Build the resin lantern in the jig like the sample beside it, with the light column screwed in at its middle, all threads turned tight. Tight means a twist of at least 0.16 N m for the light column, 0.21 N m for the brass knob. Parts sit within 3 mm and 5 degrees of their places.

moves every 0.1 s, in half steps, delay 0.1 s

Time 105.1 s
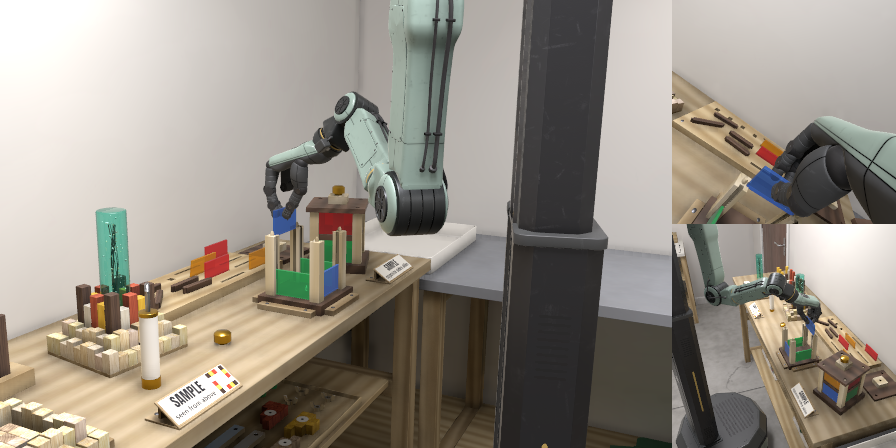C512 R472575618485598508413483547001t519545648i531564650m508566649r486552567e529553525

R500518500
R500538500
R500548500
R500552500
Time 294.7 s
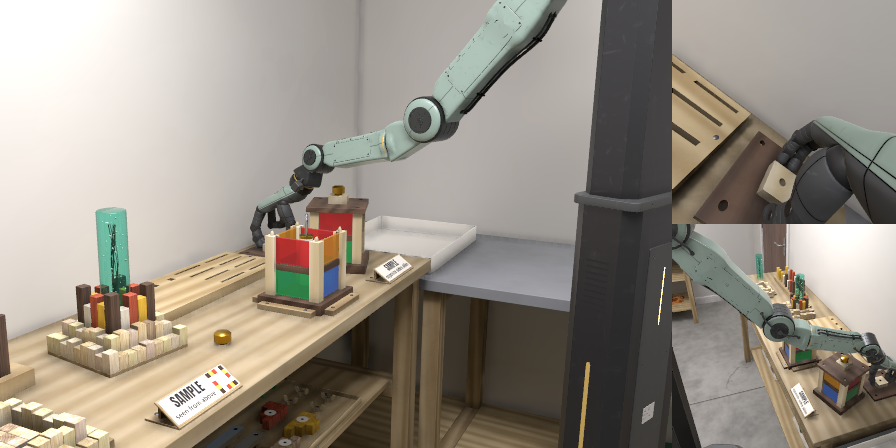C512 R459615709500600500410500545057t519518648i530595650m508594650r486549580e552529650

hold
Rt500503500i500498500m500497500
Rt500506500i500496500m500495500
Ri500496500
Rt500504500i500496500m500495500
Rt500499500i500496500m500495500
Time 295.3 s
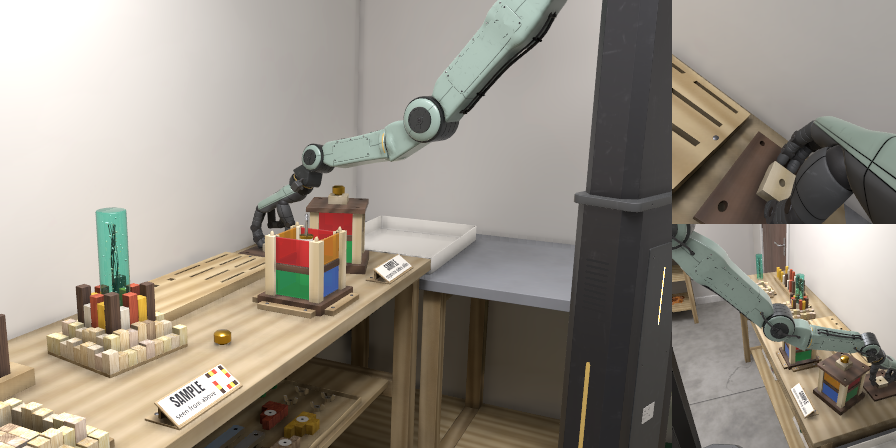C512 R460615709500600500410500545047t519523648i530590650m508589650r486549580e552529650

R500500500t500498500i500496500m500495500
Ri500496500m500495500
Ri500496500m500501500
Ri500496500
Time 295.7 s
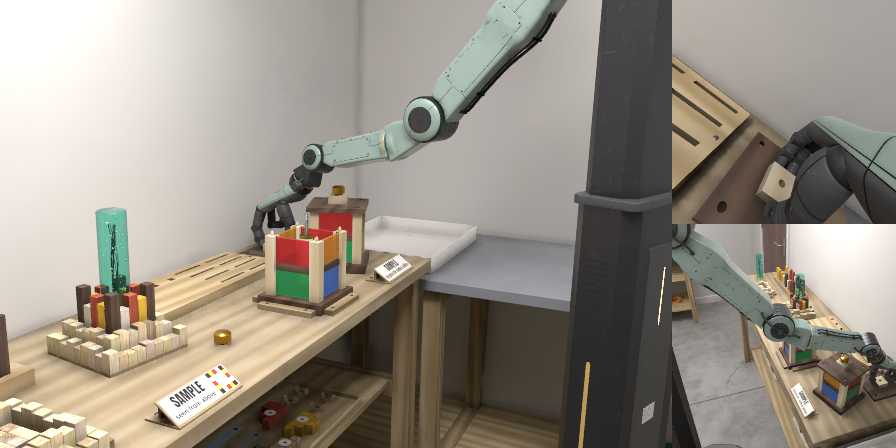C512 R459615709500600500410500545045t519521648i530585650m508585650r486549580e552529650

Ri500496500m500502500
Rt500504500i500499500m500497500
Rt501514498i500496499m500492498r500500497
Rt502523496i499491498m500489497r500500496
Rt502526494i499489497m499489496
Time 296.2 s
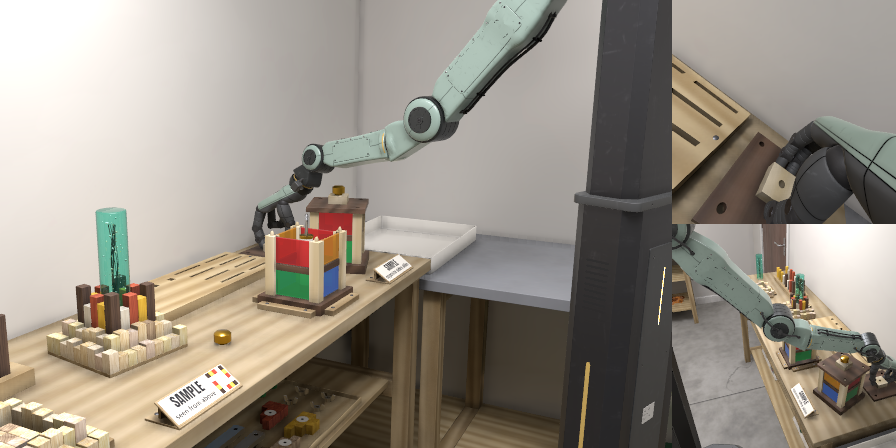C512 R460615709500600500410500545042t519523648i531584650m508584650r486549578e552529650

R498492500t502526494i499487497m499487496r500500497
R500472498r500500497
R498450490r500500497
R492432475r500501497
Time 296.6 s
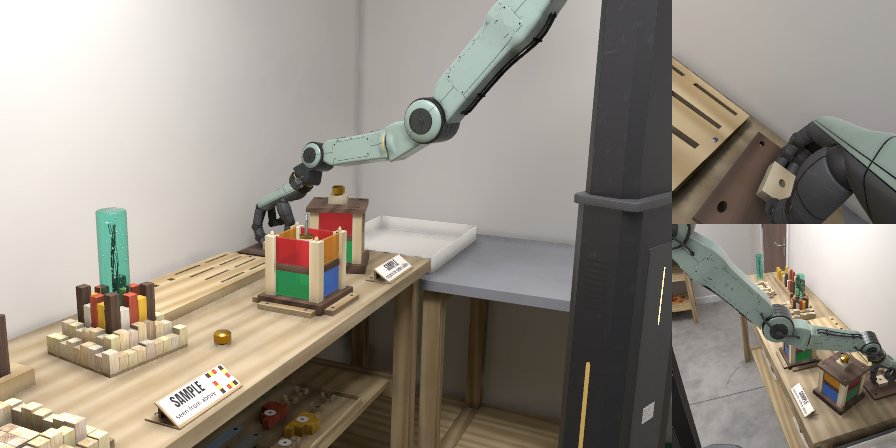C512 R459611709500600500410500545040t519524648i531583650m508584650r486549574e555532647

R487424460r500501497
R477432437
R471444418r500501497
R471452408
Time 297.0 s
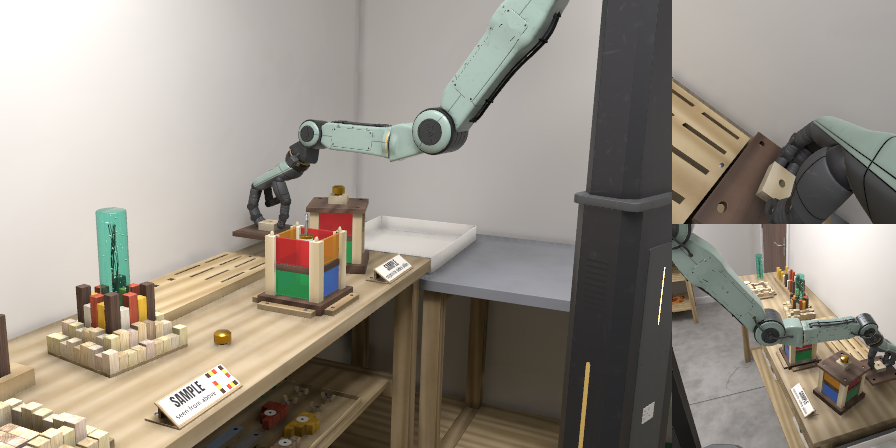C512 R456596698499600501411499545040t519524648i531583650m508583650r486550571e557536639

R474458403
R480458402r500501498
R487456400
R498454402
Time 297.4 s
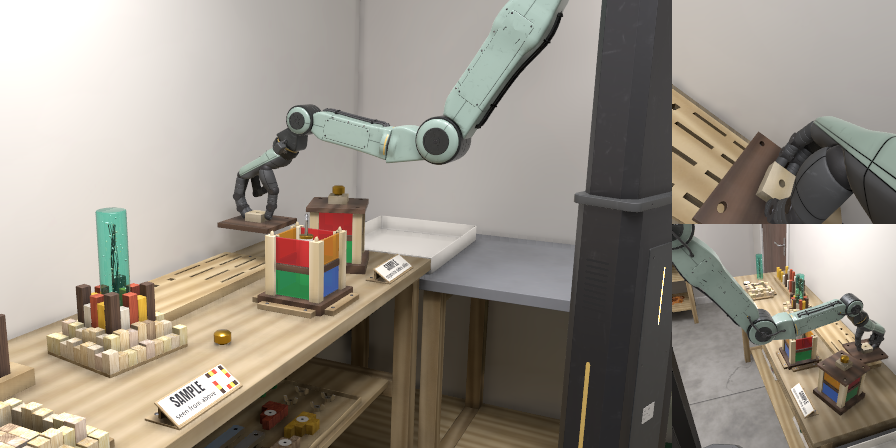C512 R451587676500600501411499545040t519524648i531583650m508583650r486551568e558540629

R506456402
R515456404
R524454406
R535456410
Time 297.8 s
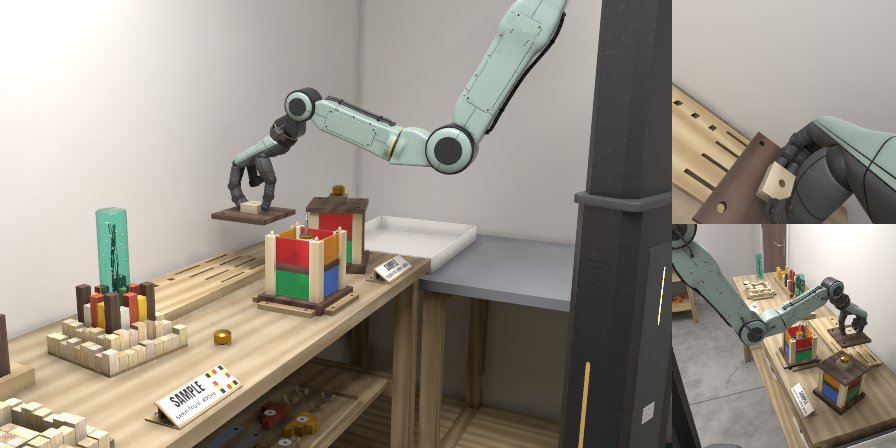C512 R453577654499600501411499545040t519524648i531583650m508583650r486551567e563544620

R544456414
R551456419
R558458421
R565460426
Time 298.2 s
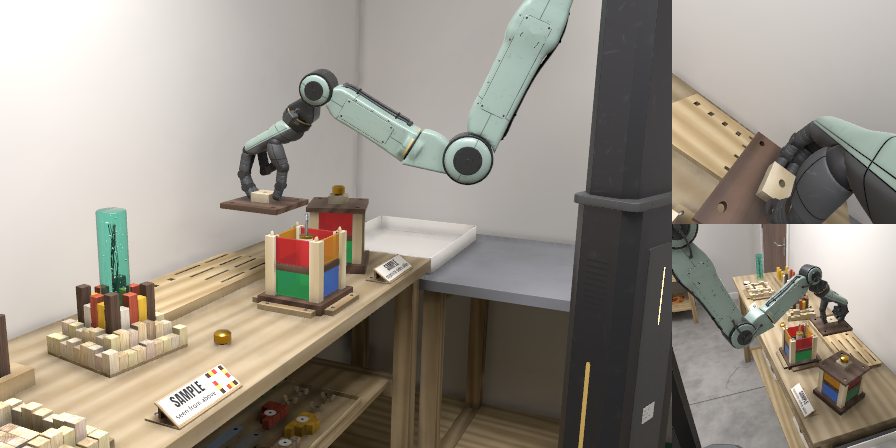C512 R463567636499600501411499545040t519524648i531583650m508583650r486551567e571548613

R570462429
R571470433
R566482440
R549506456
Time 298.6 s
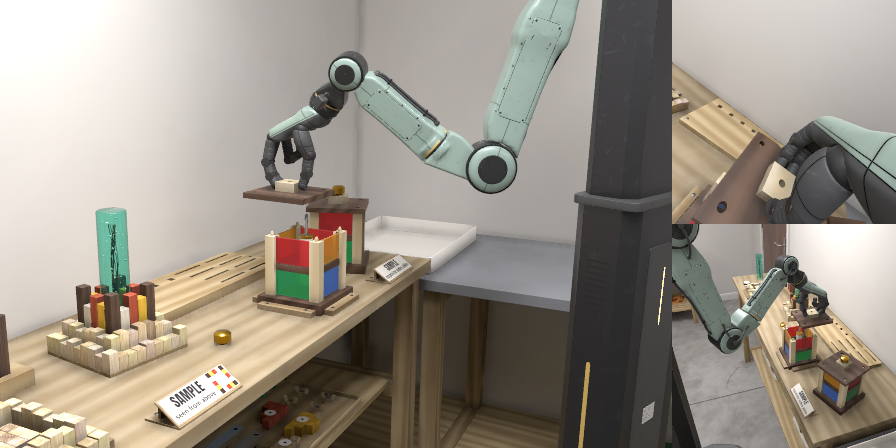C512 R479559620499600501411498545040t519524648i531583650m508583650r486551567e581551609

R531526472
R514534489
R502530498
R500518500
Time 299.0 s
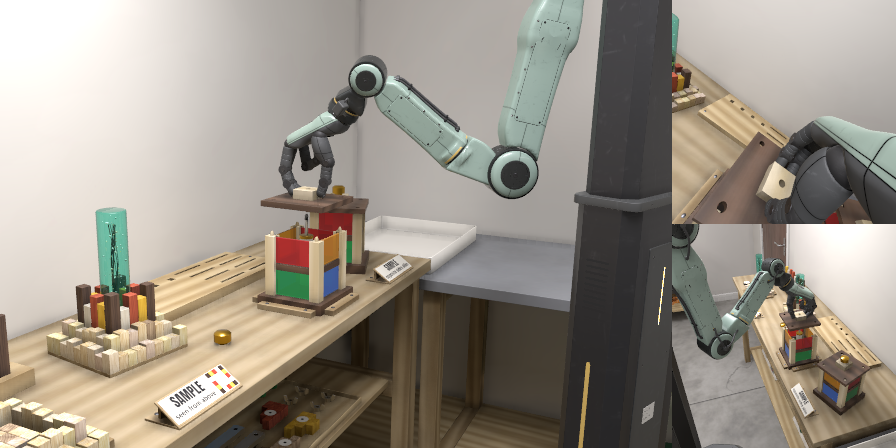C512 R485565615500600501411499545040t519524648i531583650m508583650r486551567e588552608

hold
hold
hold
hold
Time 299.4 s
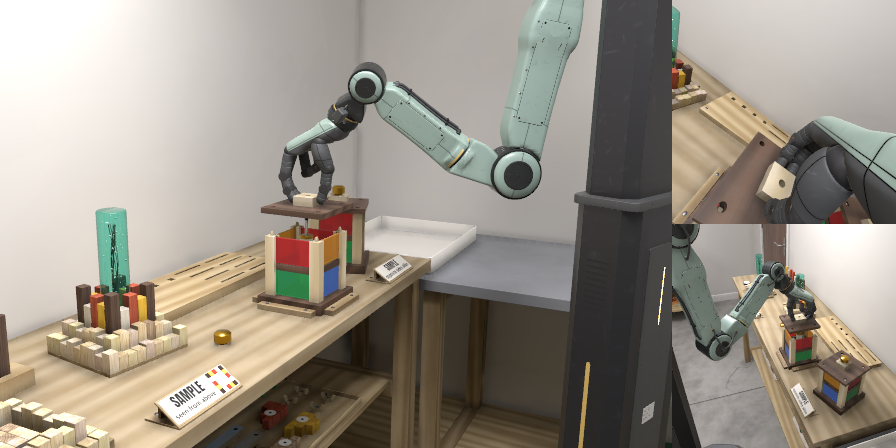C512 R485566615500600500410500545040t519524648i531583650m508583650r486551567e589552608

R498500500
R497502503
R497506503500502500500
R498508500
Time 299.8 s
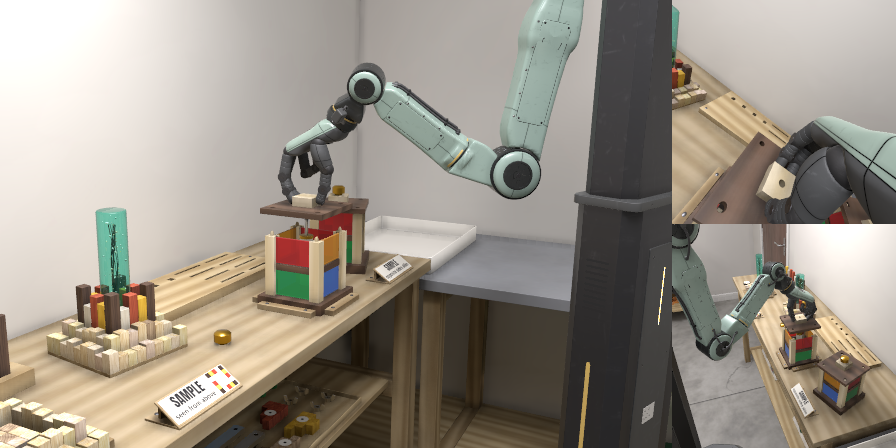C512 R484567615500600500411500545040t519524648i531583650m508583650r486551567e588552608

R500510500
R500510500
R500510500
R500510500
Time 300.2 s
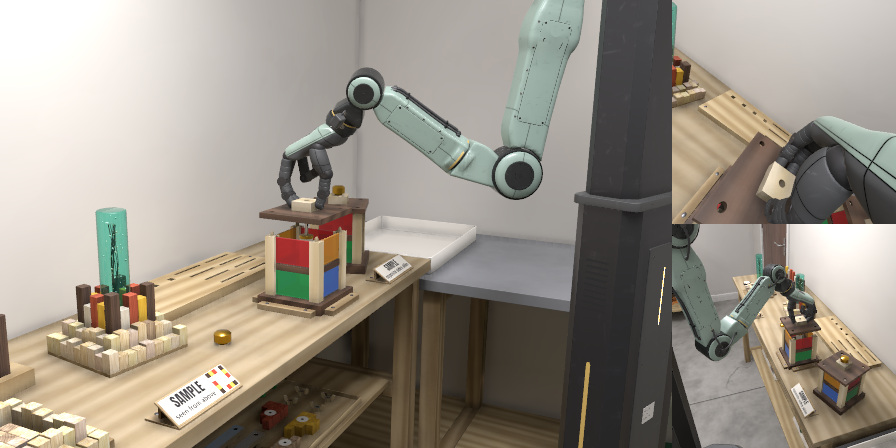C512 R484570615500600500411500545040t519524648i531583650m508583650r486551567e589552608

R500510500
R500510500
R500510500
R500510500
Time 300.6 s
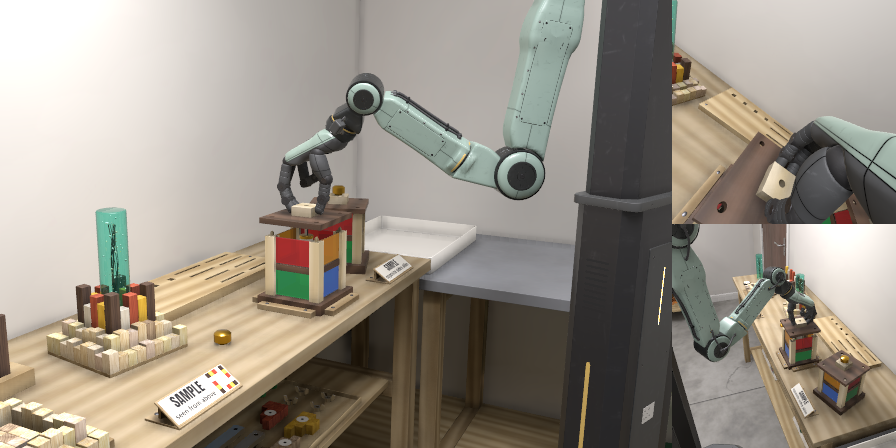C512 R484572615500600500411500545040t519524648i531583650m508583650r486551567e591553608

R500510500
R502510500
R502508500
R500508502
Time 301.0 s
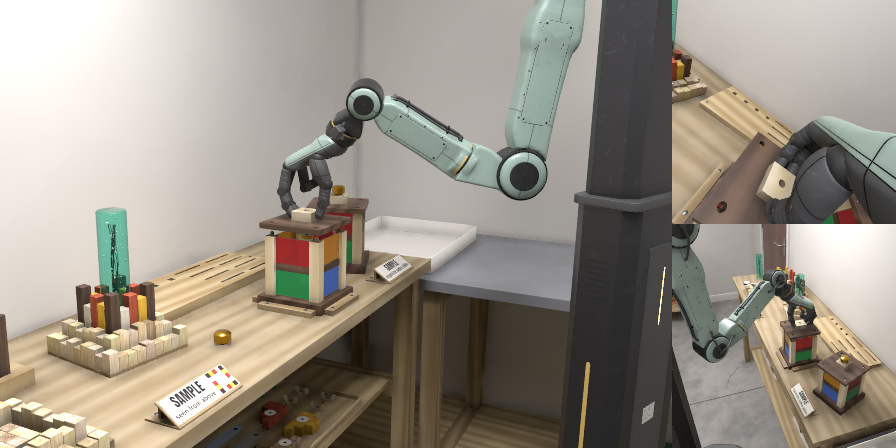C512 R484575615500600500411500545040t519524648i531583650m508583650r486551567e592553608

R500510502
R500510500
R500510500
R500510500
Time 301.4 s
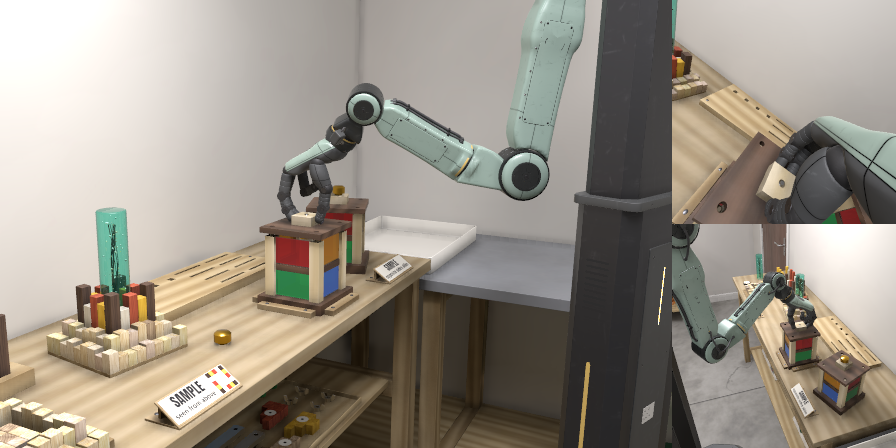C512 R484577615500600500411500545040t519524648i531583650m508583650r486551567e593553608

R502508500
hold
hold
R500500500t502521496i498490498m500490497
Rt501508499i499496499m500496499
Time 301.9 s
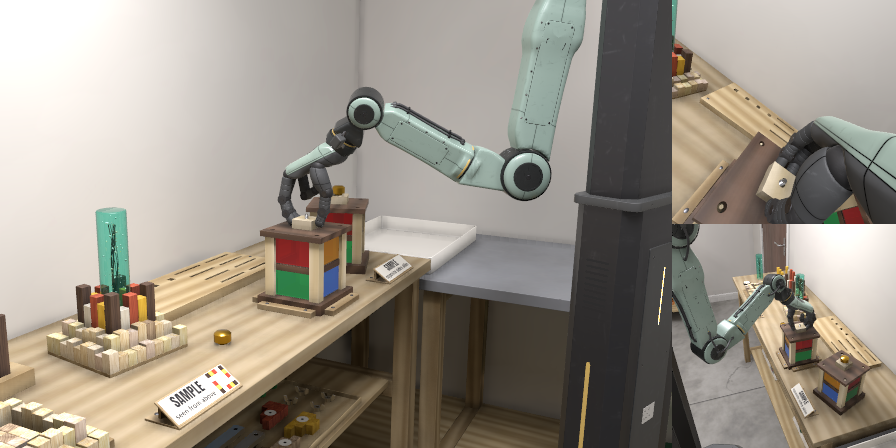C512 R484578615500600500411500545041t519523649i530584650m508584650r486551567e593553608

Rt500499500i501500500m500501500
Ri501501500
Rm500501500
Rt500500499i500501500m500501500
Rt500498500i500503500m500503500
Rt500494500i499508500m500508500r500499503
Rt500493500i499509500m500509500r500497507
Rt500496500m500506500r500497508
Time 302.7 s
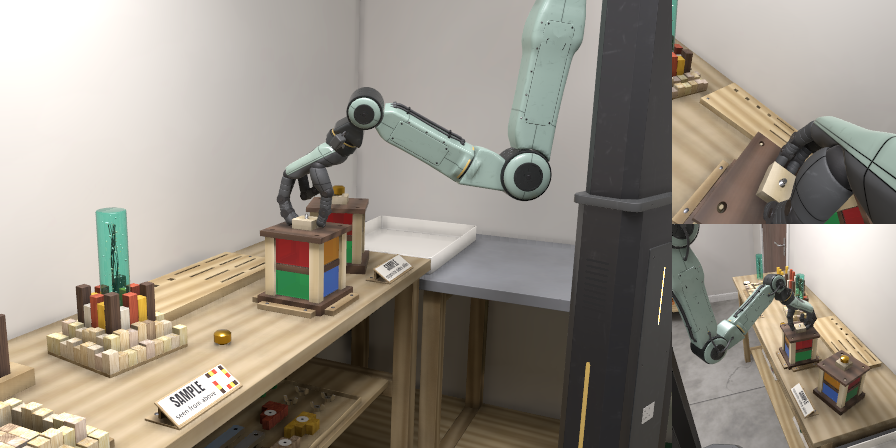C512 R484578615500600500411500545053t519518648i531590650m508591650r486551569e593553608

Rt500501500r500498507
Rr500500506
hold
hold
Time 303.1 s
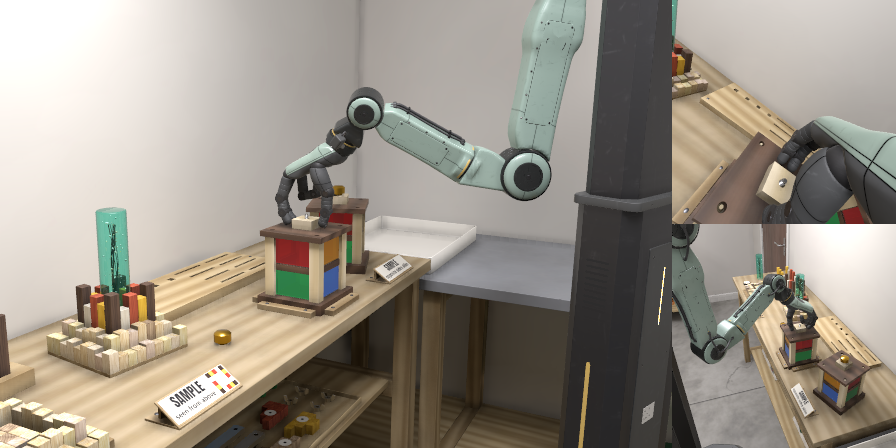C512 R484578615500600500411500545058t519517648i530595650m508594650r486548578e593553608

R500482500t500503500i500497500m500497500r500500501
R498464498t500505500i500495500m500495500
R497458495m500495500
R493460485t500502500i500499500m500499500
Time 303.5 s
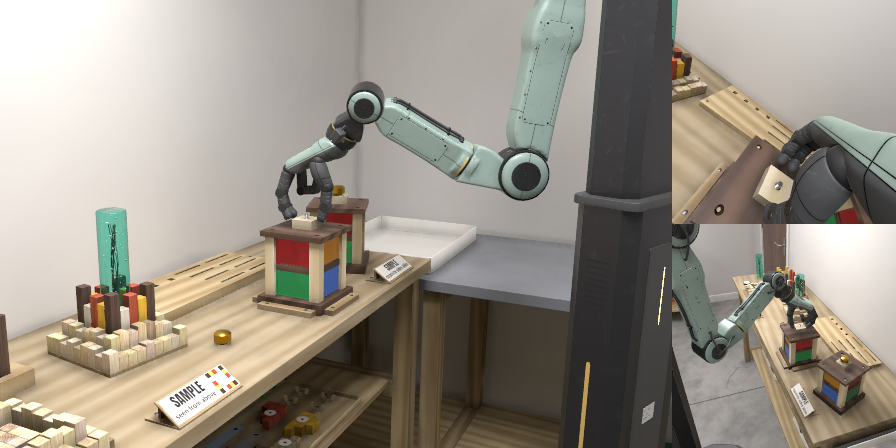C512 R484573615499600500411499545051t519521648i530591650m508591650r486548580e591553608

R479478464t501509499i500496500m500496499r500500498
R464500443t500501500i500498500m500499500r500500501
R456524426t500504500i500497500m500496500r500500499
R453536419t499497501i500501500m500501501r500500501
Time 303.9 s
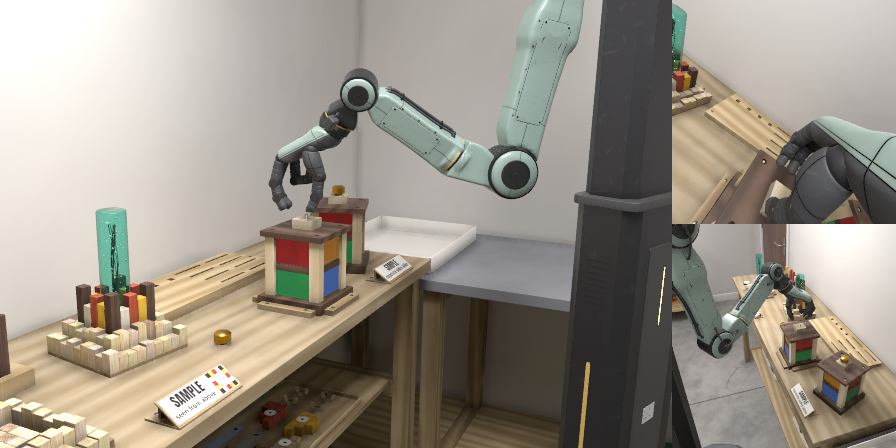C512 R478570605500600501411500545043t520526648i530588650m508588650r486548579e583551605

R452542417m500501500
R452544417498498500500
R452544417t500499500
R453544419
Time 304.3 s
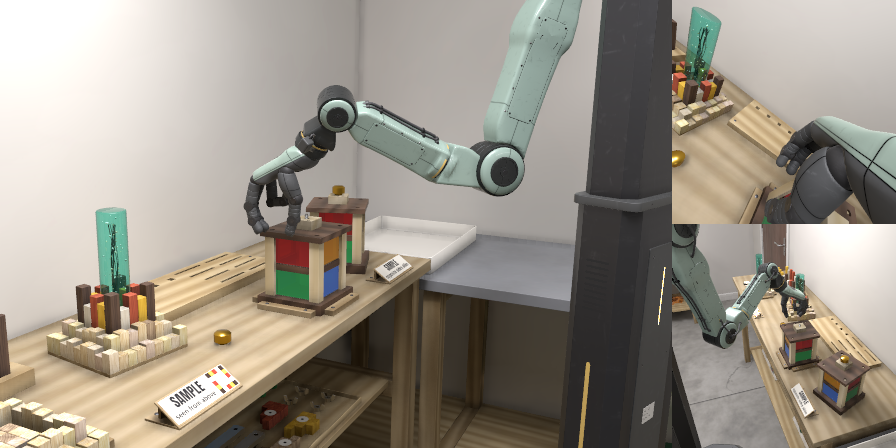C512 R468580586501600500411500545046t519524649i530589650m508589650r486548580e574548599

R450544417
R450544417
R453548419
R456554424498498502500
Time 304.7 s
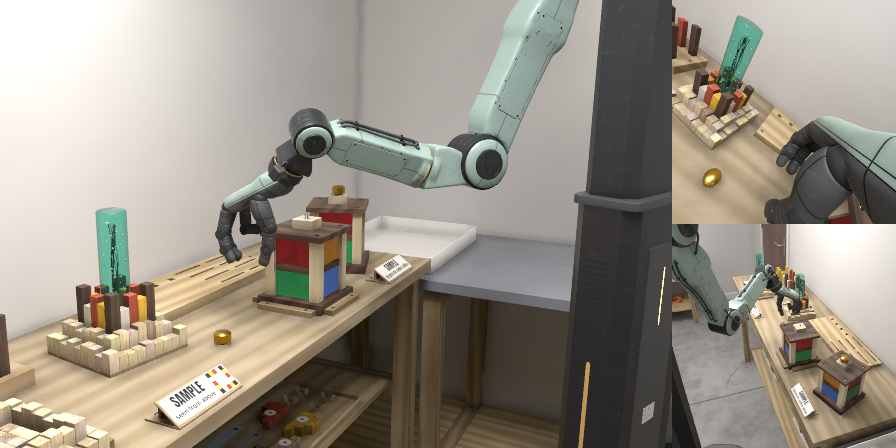C512 R457590568501600500411501545046t519524649i530589650m508589650r486548580e563543590

R463562439
R473570453
R483566471
R493556487
